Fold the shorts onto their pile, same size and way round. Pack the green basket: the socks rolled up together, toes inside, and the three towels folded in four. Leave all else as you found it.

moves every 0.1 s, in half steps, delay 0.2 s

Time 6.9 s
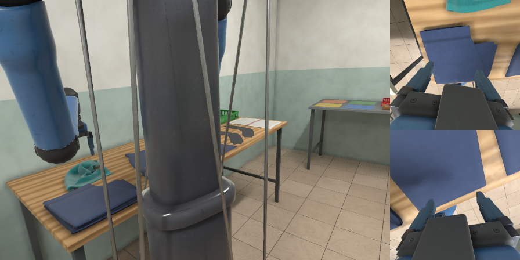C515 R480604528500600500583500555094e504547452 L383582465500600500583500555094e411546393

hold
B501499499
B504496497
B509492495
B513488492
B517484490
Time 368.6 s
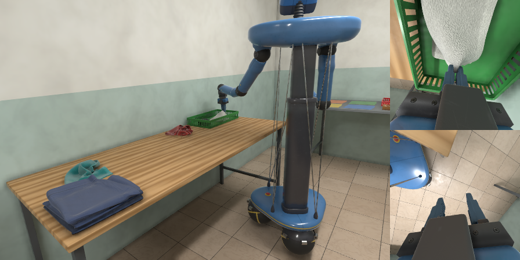C515 R722609755497599515508485598050e727577671 L565610817509599511422500563008e594553738

L508496493
L515494488
L518494485497500499500
L518496485
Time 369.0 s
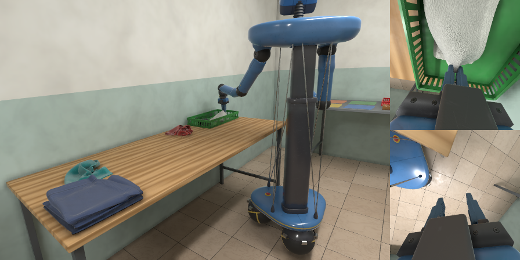C515 R722609755497599515508485598050e727577671 L567610816509599511422500563008e595555736

L518496485497500499500
L517498487497500497500
L515498490496500500500
L512508493496500501500
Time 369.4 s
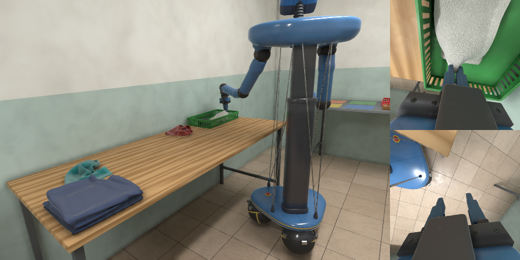C515 R722609755497599515508485598050e727577671 L571609813510599509423502563008e596557735

L508516499497500503500
L503516503501500508500
L496512506507498514500
L494512507513498517500
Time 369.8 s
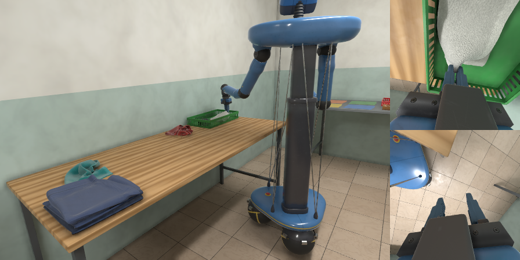C515 R722609755497599515508485598050e727577671 L573611812507599507422501563008e599558734

L493510509514498520500
L493508509514498520500
L492508507513498517500
L492508507513498517500
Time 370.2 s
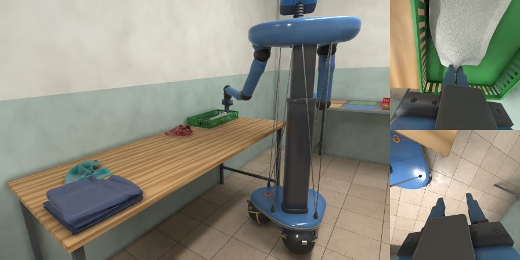C515 R722609755497599515508485598050e727577671 L572614814494599516422486561008e602561730

L493508509511498517500
L493508509511498517500
L490510508513498519500
L492512507511500517500
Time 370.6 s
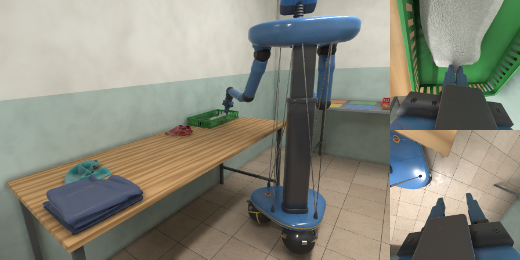C515 R722609755497599515508485598050e727577671 L570616816480595525425469558008e606565725

L494512507507500514500
L496508506505500509500
L497508503504500505500
hold
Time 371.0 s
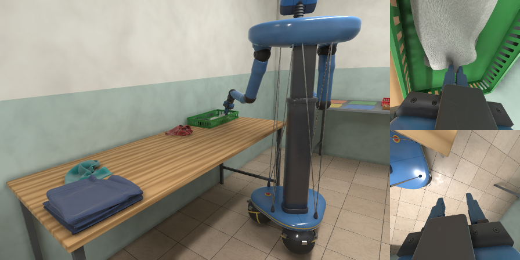C515 R722609755497599515508485598050e727577671 L568618818471590531428458555008e608567723

L500502500501500502500
L500498500
hold
hold
